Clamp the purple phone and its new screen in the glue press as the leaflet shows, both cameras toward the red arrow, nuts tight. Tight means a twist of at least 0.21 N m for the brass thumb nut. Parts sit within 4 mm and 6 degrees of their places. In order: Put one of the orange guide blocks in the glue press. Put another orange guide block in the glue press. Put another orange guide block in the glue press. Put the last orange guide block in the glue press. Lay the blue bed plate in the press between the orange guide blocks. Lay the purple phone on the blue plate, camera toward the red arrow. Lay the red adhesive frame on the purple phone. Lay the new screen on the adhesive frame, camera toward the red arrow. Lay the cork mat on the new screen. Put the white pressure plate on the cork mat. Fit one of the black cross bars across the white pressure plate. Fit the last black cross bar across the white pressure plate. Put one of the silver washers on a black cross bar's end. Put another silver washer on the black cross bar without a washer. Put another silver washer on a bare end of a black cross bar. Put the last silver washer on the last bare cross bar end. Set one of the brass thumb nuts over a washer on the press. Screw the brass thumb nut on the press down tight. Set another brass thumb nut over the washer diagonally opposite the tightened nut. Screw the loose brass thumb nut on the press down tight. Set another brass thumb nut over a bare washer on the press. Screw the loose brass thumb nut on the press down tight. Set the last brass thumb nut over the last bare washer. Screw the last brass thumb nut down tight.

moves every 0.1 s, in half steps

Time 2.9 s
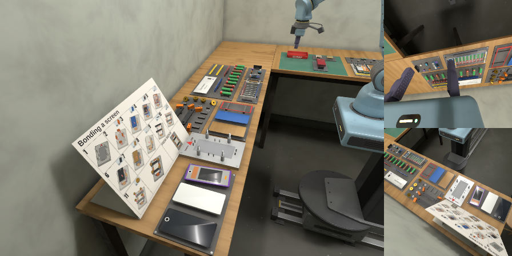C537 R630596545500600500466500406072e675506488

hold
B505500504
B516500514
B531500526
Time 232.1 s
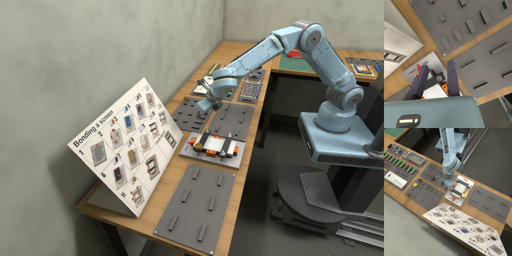C537 R508634453466589531566500575038e599558461

R513508606500506500500
R513512604
R513514606502504500500
R511518606502506500500
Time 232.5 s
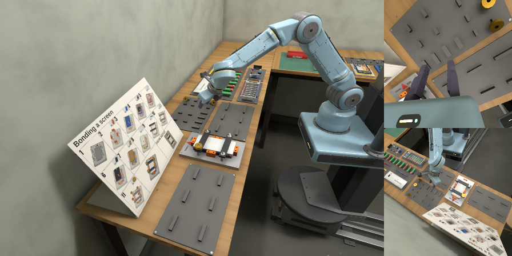C537 R511636477467589532569500572038e601554472

R511520604500506500500
R513520604500506500500
R513520604500506500500
R510524599500504500500
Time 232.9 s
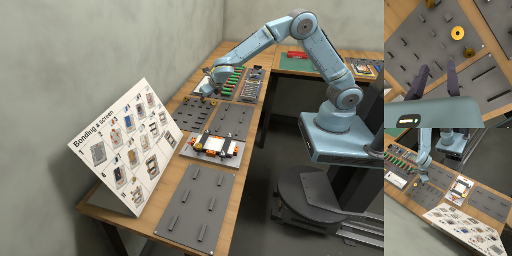C537 R514641500468588534572500569038e601554483

R510528591500504500500
R508524558
R503514521
R500506502
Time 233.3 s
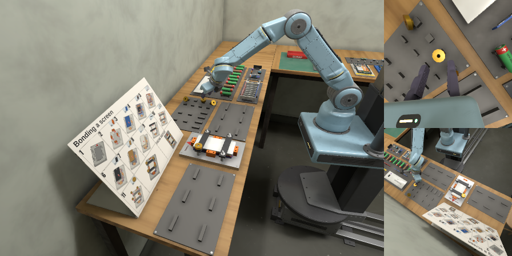C537 R515646513468588534574500568038e600555489

hold
hold
hold
hold
R488518505500502500497
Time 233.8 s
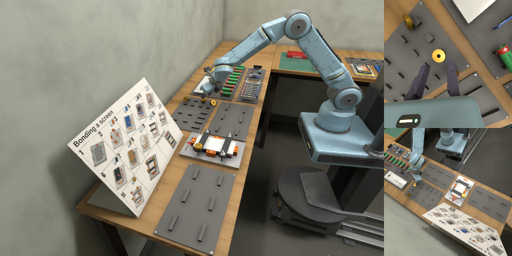C537 R515646514468588535574500568038e600556489

R479536511
R481538512
R489526510
R495512505
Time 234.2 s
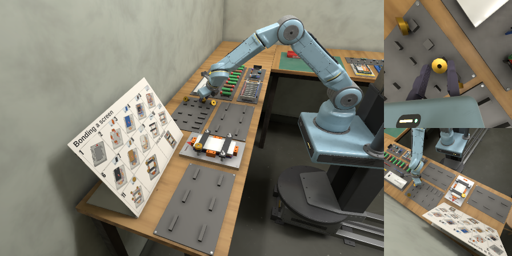C537 R511653516469588535574500567035e595561490

R498506500
R499500498
R498500500500500500488
R500500500
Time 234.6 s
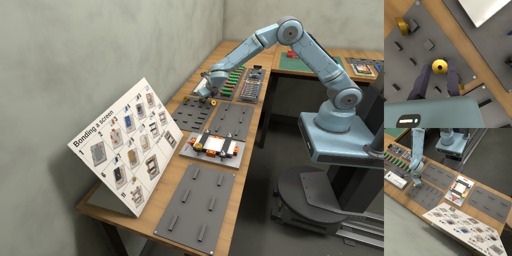C537 R511654516469588535574500567030e595561490

hold
R500500500500500500491
hold
hold
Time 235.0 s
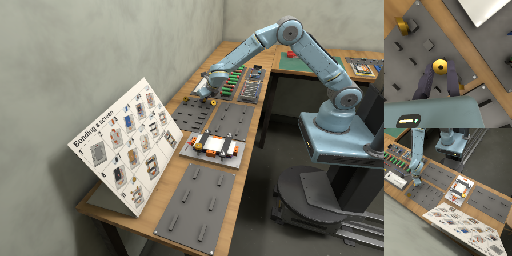C537 R511654516469588535574500567027e595561490

R500500500500500500504
hold
hold
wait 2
R500472500
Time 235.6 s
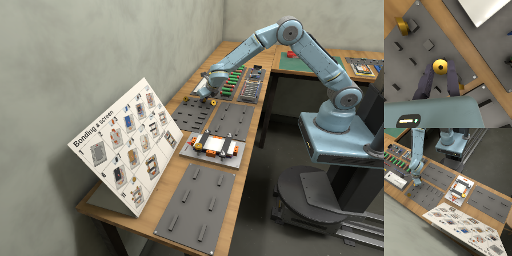C537 R511653516469588535574500567027e595561490

R501448494500498500500
R509442471500492500500
R516452444500488500500
R525466417500482500500
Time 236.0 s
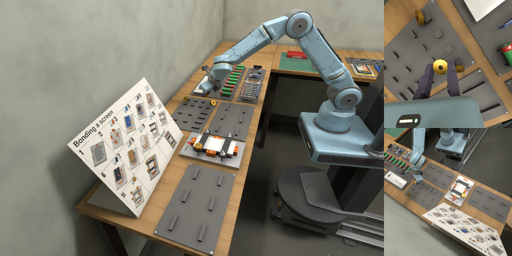C537 R513642509467588533571500571027e601555488

R530482404500478500500
R532488397500476500500
R530488396500476500500
R529490398500476498500
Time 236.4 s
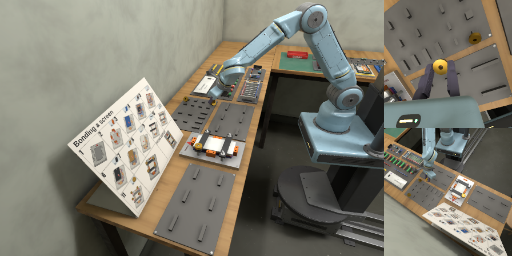C537 R519639487461588527557500582027e608548480

R532492397500476500500
R532494395500476500500
R532494397498476500500
R530498396498476500500
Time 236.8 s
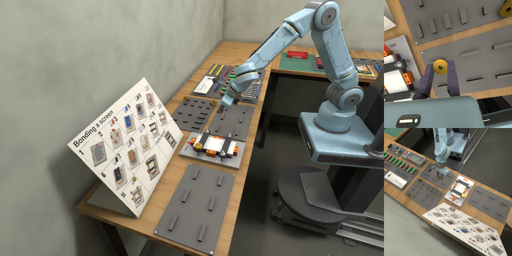C537 R526637464457588519540500591027e613545473

R530498396500476500500
R532498395500476500500
R532500397500476500500
R528506404500476500500
